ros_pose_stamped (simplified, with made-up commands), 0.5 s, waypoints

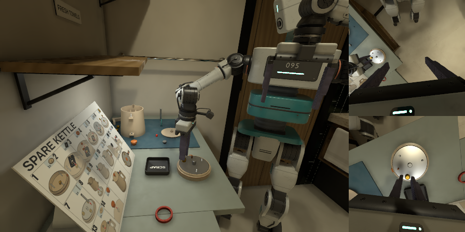R 461 -356 858, 0 -2 -100, 100 3 0, 27. L 439 -37 1137, 0 0 -100, 0 100 0, 128. Base. Camera 1043 -163 1261, -86 -36 -35, -40 91 5
right_pose: {position: {x: 0.4608, y: -0.3557, z: 0.8584}, orientation: {x: 0.695, y: 0.719, z: -0.006, w: 0.007}}
right_gripper: {position: 0.0273}
left_pose: {position: {x: 0.4391, y: -0.0372, z: 1.1372}, orientation: {x: 0.000, y: -1.000, z: 0.000, w: 0.000}}
left_gripper: {position: 0.1280}
base: {forward: 0.0000, left: 0.0000, turn_left: 0.000}

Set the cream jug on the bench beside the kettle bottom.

right_pose: {position: {x: 0.3918, y: -0.4727, z: 0.9239}, orientation: {x: 0.744, y: 0.648, z: -0.122, w: 0.107}}
right_gripper: {position: 0.0243}
left_pose: {position: {x: 0.4389, y: -0.0372, z: 1.1374}, orientation: {x: 0.000, y: -1.000, z: 0.000, w: 0.000}}
